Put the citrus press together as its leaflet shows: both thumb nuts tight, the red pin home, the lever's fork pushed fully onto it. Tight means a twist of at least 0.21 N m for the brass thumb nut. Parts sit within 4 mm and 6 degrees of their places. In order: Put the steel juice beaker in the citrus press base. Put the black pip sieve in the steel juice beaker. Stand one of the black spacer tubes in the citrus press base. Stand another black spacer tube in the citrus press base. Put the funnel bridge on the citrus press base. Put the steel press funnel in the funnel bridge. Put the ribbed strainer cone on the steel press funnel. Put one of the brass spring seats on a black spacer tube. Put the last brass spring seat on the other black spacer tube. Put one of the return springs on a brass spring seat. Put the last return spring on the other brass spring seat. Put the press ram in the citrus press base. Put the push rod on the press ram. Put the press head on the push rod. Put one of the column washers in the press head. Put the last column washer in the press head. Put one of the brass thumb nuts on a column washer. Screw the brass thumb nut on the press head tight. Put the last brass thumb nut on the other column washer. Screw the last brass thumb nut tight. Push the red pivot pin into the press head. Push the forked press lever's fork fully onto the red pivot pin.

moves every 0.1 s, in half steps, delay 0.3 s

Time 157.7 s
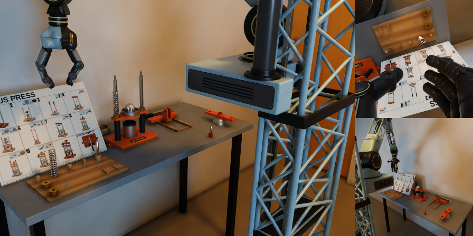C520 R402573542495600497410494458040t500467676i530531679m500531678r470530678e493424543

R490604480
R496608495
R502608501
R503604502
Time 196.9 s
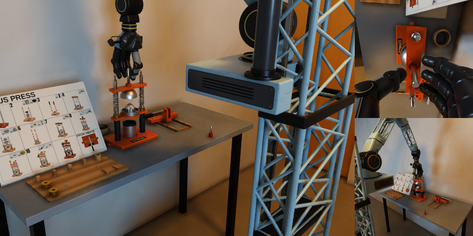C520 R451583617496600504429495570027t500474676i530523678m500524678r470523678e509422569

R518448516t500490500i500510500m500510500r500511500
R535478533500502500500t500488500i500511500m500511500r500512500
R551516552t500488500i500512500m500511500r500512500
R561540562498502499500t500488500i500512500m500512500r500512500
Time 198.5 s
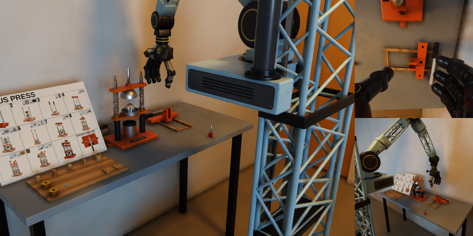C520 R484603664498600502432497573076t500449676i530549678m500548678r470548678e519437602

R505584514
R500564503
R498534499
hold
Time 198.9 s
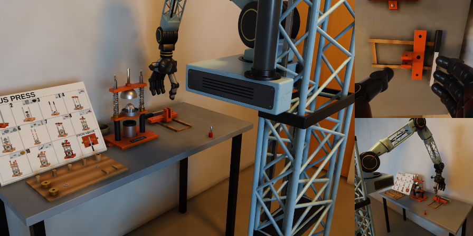C520 R488621673498600501433498574076t500449676i530549678m500548678r470549678e519453615

hold
hold
R500522503
R502544504
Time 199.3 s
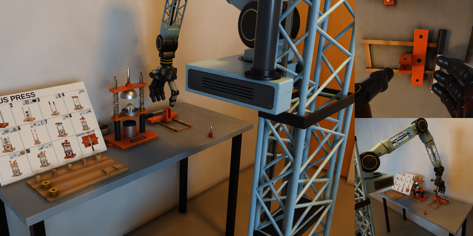C520 R488628673497600502433497574076t500449676i530549678m500548678r470549678e517459619

R500560503
R499560502
R500560500
R501556498
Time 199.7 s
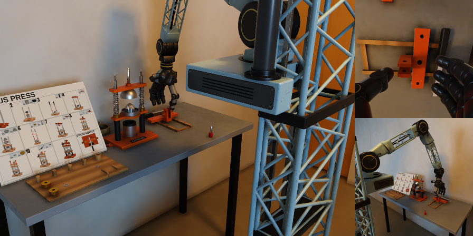C520 R488634674498600502432497574076t500449676i530549678m500548678r470549678e516462621

R500546500
R499532502
R500516500
R500504500
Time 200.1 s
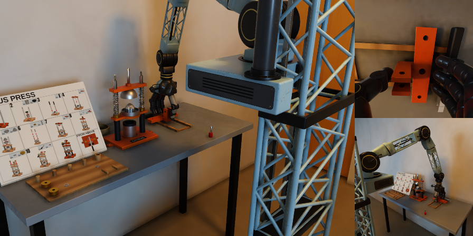C520 R488646674498600502432497574076t500449676i530549678m500548678r470549678e514473625

hold
hold
Rt500504500i500497500m500496500r500497500
Rt500505500i500495500m500495500r500495500
Rt500505500
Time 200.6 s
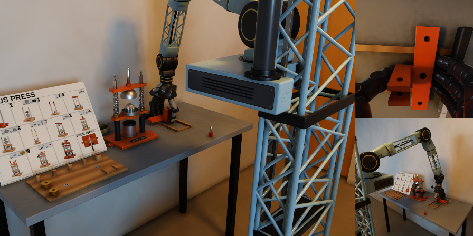C520 R488650674497600502432497574076t500449676i530549678m500548678r470549678e514476627

Rt500505500i500495500m500495500r500495500
Rt500501500i500495500m500495500r500495500
Ri500499500m500499500r500499500
Rt500506499i500498499m500498499r500498499
Rt500513498i500496499m500495499r500496499
Rt500516498i500493499m500493499r500493499
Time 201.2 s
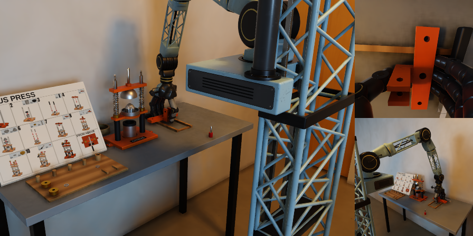C520 R488650674497600502432497574067t500453676i530543678m500543679r470543678e514476627

Rt500514498
Rt500515498i500492499m500491499r500492499
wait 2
R500476500m500492499
R500452500
R500426500
R501412498
R500396500
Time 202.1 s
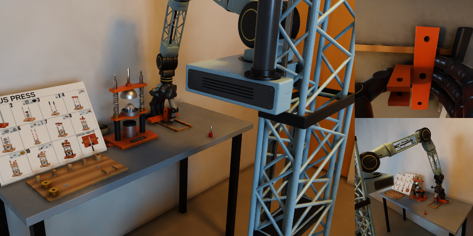C520 R488648674497600502432497574065t500455676i530543678m500543678r470543678e514475626

R501388498
R500386500
R500386500
R500386500
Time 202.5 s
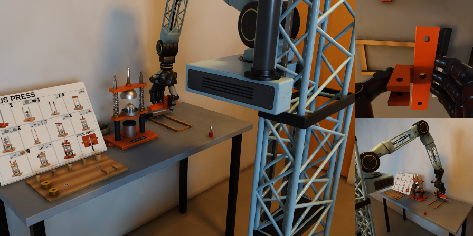C520 R488630674497600503433496574065t500455676i530543678m500543678r470543678e517461620

R498384496500496500500
R494386491500486500500
R490388483498474499500
R482394470498454499500
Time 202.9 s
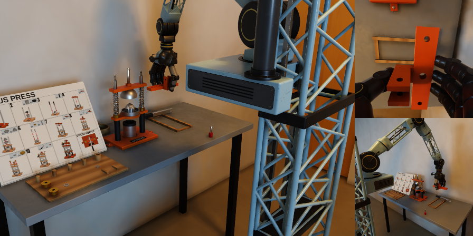C520 R488606674497600503433496574065t500455676i530543678m500543678r470543678e522444610

R476404458498438499500
R472422450498428499500
R469440450500424500500
R468458449500422500500
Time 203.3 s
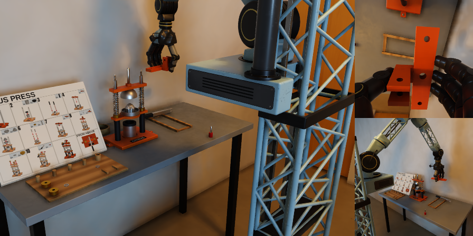C520 R486582670497600503419496559065t500455676i530543678m500543678r470543678e530430599

R469470448498420499500
R469478448498420499500
R469484448500422500500
R469490448500422500500
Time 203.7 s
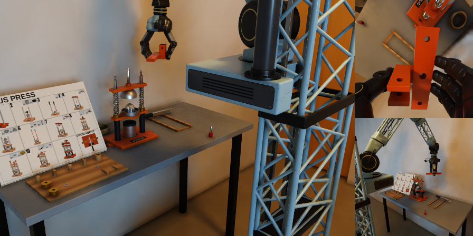C520 R479569660496600501400496507065t500455676i530543678m500543678r470543678e537422592

R469492448500422500500
R468496449500422500500
R469498448500422500500
R469498448500424500500
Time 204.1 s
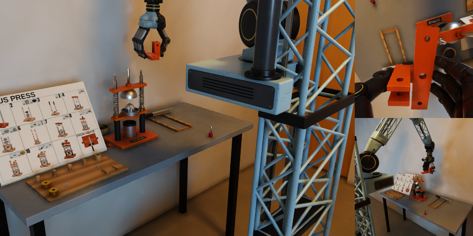C520 R472565648497600499414497449065t500455676i530543678m500543678r470543678e540420590

R470498449500424500500
R469498448498422499500
R469500448498422499500
R469500448500424500500
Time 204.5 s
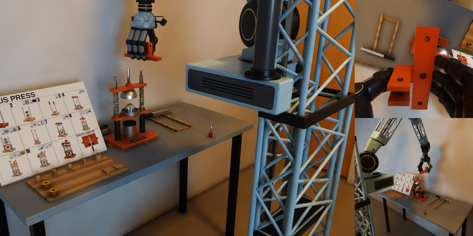C520 R466565637498600497456497410065t500455676i530543678m500543678r470543678e541420591

R470498449500424500500
R470496449499422502500
R470498449499426502500
R474500457500438500500
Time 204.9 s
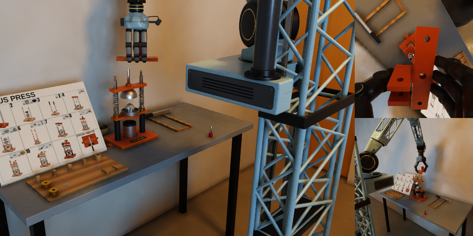C520 R459565626501600497514497401065t500455676i530543678m500543678r470543678e540422593

R482498467500454500500
R490498483500476500500
hold
hold
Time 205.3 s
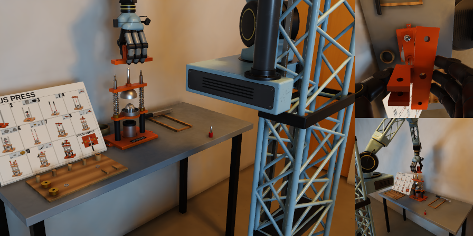C520 R453565616502600498563497422065t500455676i530543678m500543678r470543678e540424596

R492504514499500502500
R486508527
R484514533
R486516527
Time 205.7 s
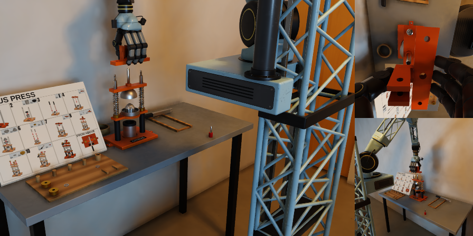C520 R451565614503600498571497429065t500455676i530543678m500543678r470543678e539424596

R492518514
R498518506
hold
hold
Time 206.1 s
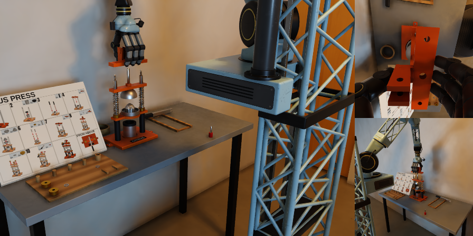C520 R448568620502600497571497430065t500455676i530543678m500543678r470543678e537429601

R500498500
hold
hold
R502504501500498500500
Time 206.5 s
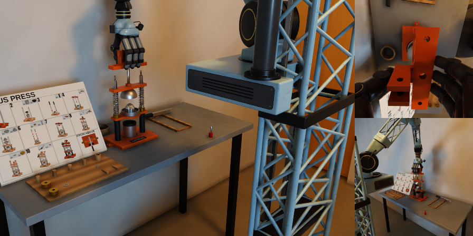C520 R448571620502600498571497430065t500455676i530543678m500543678r470543678e536430602

R502512501
R500518500
R498518499
R498516499
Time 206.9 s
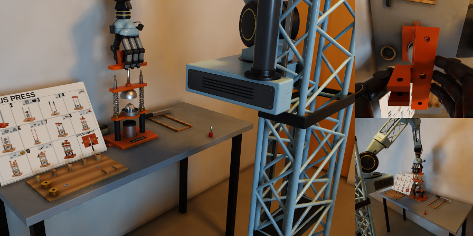C520 R448572620502600498571497430065t500455676i530543678m500543678r470543678e536431603

R500518500
R500522500
R500524500
R500522500
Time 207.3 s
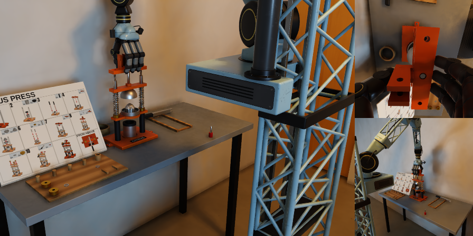C520 R448576620502600498572497430065t500455676i530543678m500543678r470543678e534433604

R500518500
hold
R500500500
hold
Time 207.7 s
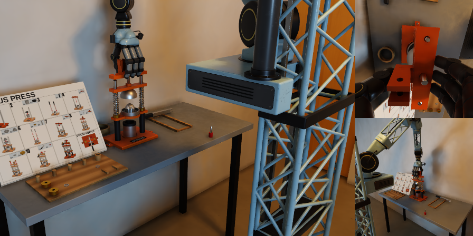C520 R448581621502600498572497430065t500455676i530543678m500543678r470543678e532435606

hold
R500500500t500507499i500496500m500496500r500496500
Rt500499500i500499500m500499500r500499500
Ri500501500m500501500r500501500
hold
Rt500499500i500501500m500501500r500501500
Ri500501500m500501500r500502500
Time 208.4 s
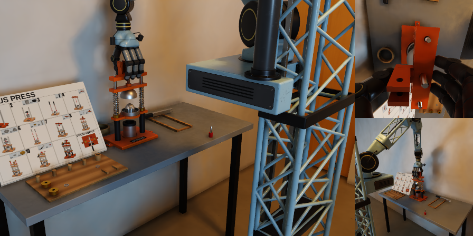C520 R448582621502600498572497430067t500453676i530544678m500544678r470543678e531436606

Rt500495500i500505500m500505500r500506500
Rt500491500i500508500m500508500r500508500
R500500500t500493500
Rt500496500i500504500
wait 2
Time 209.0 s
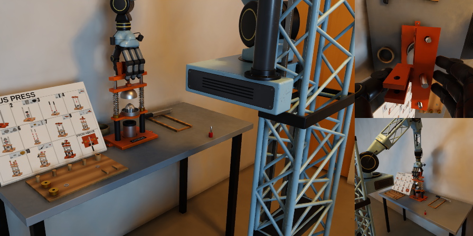C520 R448583621502600498572497430076t500449676i530549678m500548678r470549678e531436606

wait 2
R500470500
R500438500
R501416498
R503414500
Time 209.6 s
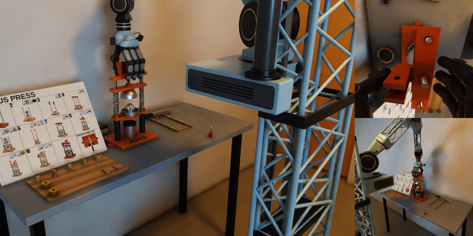C520 R448582621502600498572497430084t500446676i530552678m500552678r470552678e531436606

R500422500
R500436500
R500464500
R499488502
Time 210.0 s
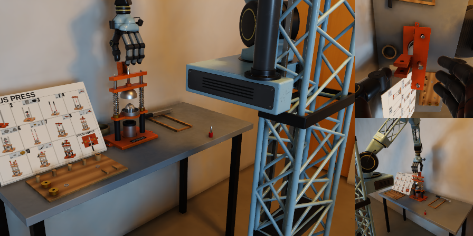C520 R448565621501600498572498430084t500446676i530552678m500552678r470552678e537428601

R499500502
hold
Ri500501500r500501500
Rt500494502i500510501m500506501r500510501
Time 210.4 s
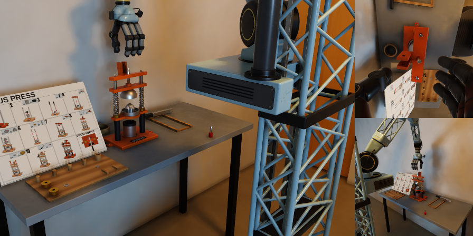C520 R447558621502600498572497430084t500446676i530552678m500552678r470552678e540425597

Rt500485503i500531499m500518502r500531499
Rt500469502i500557488m500525502r500557488
Rt500470500i500551486m500531499r500551486
Rt500477497i500539483m500522497r500538483
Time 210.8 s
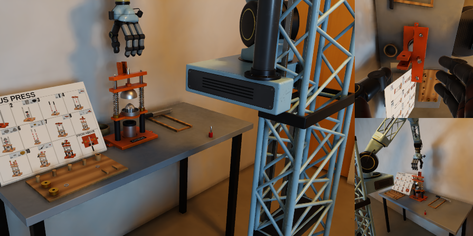C520 R448558621502600498572497430090t500443677i530558679m500555679r470558679e540425597

Rt500488497i500521486r500521486
Ri500512491m500504499r500512491
hold
R501502496500502500500t500500499m500498500
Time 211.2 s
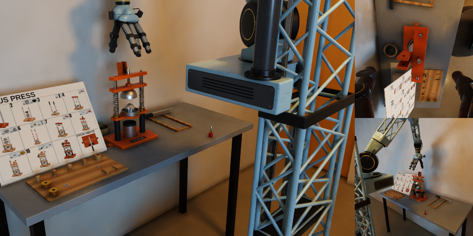C520 R448558621502600498572497430153t500412678i530616664m500588679r470616664e540425598

R503514475500512500500t500504499m500494500
R504526454500522500500t500508500m500491500
R504536434500530500500t500509500m500490500
R505542425502534501500t500510500m500489500
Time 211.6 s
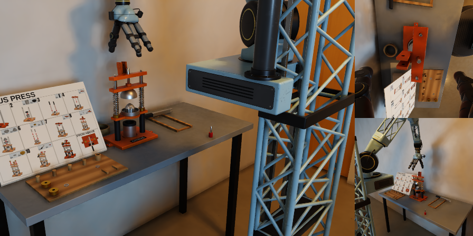C520 R448559620502600498570497429153t500409676i530625657m500589678r470625657e540425597

R507544419502536501500t500509499m500489499
R507544416500538500500t500507499m500489499
R506552413498538499500t500512501m500490500
R507562411494538498500t500521504m500490500
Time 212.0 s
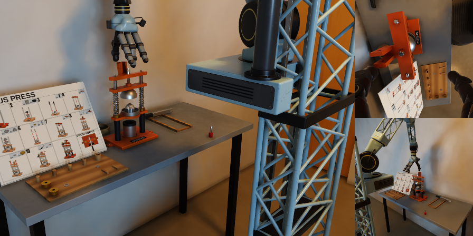C520 R449567606501600498552498415134t500419676i530625657m500575679r470625657e536423592

R507568411491540496500t500528506m500489500
R495556422492542497500t500514502m500488500
R491550424496542499500m500488500
R489566420492542497500t500512502m500488499
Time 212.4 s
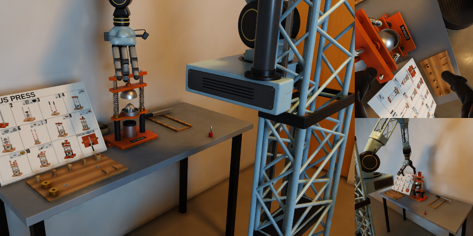C520 R449577587499600501525501403117t500422675i530625657m500563678r470625657e527419582

R479558433494542498500t500509501m500488494
R476550438497542500500t500510500m500488488
R469552438499544502500t500511500m500489485
R462556443500546500500t500512500m500490488
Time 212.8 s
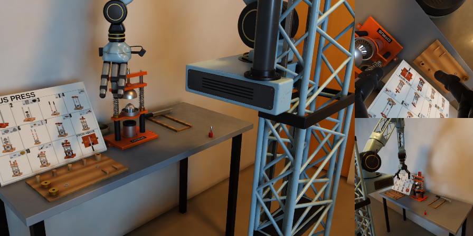C520 R447589571500600500493500400094t500431676i530625657m500548677r470625657e513422574

R460560446500546500500t500512500m500491493
R459564451502544501500t500511499m500490497
R463572456502538501500t500511495m500494500
R467578461500534500500t500511490m500495500
